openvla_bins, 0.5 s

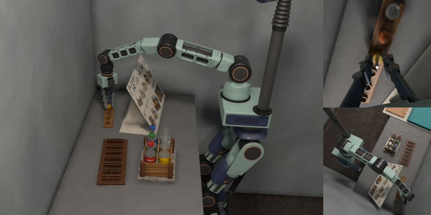R -295 -22 2095, -3 86 51, 79 -29 53, 24. Base. Camera 1110, 4 -86 -51

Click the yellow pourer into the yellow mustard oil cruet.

132 106 94 129 118 121 1 128 128 128
